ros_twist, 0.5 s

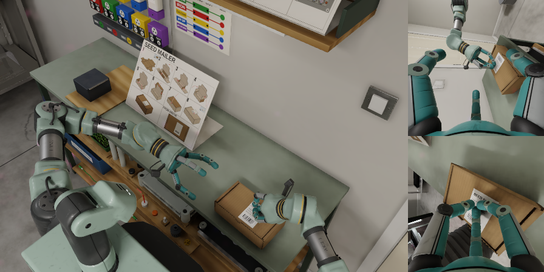R 535 -40 79, 13 63 -77, -17 -75 -64, 3, tips 0 -12 146, 8 6 147, -6 4 147. L 434 107 207, 13 -97 -21, -65 7 -76, 120, tips 0 68 147, 59 -34 147, -59 -34 147. Base. Camera -74 -349 1106, 52 46 -72, 67 -75 0

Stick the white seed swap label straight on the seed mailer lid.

right_twist: {linear: {x: -0.019, y: 0.000, z: -0.026}, angular: {x: 0.00, y: 0.00, z: 0.00}}
right_gripper: {position: 0.006}
right_thumb: {thumb_x: 0.000, thumb_y: 0.021, thumb_z: -0.013}
right_index: {index_x: -0.021, index_y: -0.014, index_z: -0.019}
right_middle: {middle_x: 0.022, middle_y: -0.015, middle_z: -0.022}
left_twist: {linear: {x: -0.001, y: 0.000, z: 0.002}, angular: {x: 0.00, y: 0.00, z: 0.00}}
left_gripper: {position: 0.121}
left_thumb: {thumb_x: 0.000, thumb_y: 0.000, thumb_z: 0.000}
left_index: {index_x: 0.000, index_y: 0.000, index_z: 0.000}
left_middle: {middle_x: 0.000, middle_y: 0.000, middle_z: 0.000}
cmd_vel: {linear: {x: 0.000, y: 0.000}, angular: {z: 0.000}}
